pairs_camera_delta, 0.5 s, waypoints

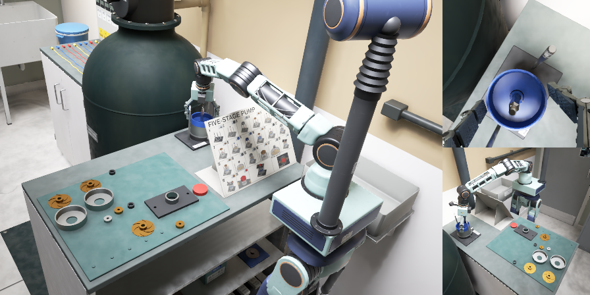R -89 -136 1777, -7 68 73, 99 11 -1, 112. Base. Camera 974, 8 -83 -55

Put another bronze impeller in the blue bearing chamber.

position x=+3 y=-31 z=-21 rotation rx=+0.2 ry=+0.0 rz=-0.1 | base forward=+0 left=+0 turn_left=+0.0
